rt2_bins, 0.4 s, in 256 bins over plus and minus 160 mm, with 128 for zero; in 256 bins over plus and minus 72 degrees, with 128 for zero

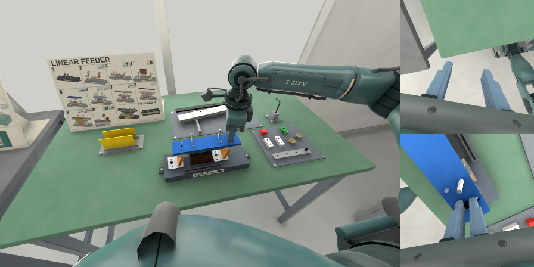R 429 -179 131, -1 0 -100, 95 -32 -1, 9. L 329 413 233, 1 0 -100, -43 -90 -1, 45. Base. Head -11 45. Camera 109 -16 489, 69 -14 -71, -19 -98 0

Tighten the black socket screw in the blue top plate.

0 129 128 128 128 127 48 255 128 128 128 128 128 128 150 128 128 128 128 128
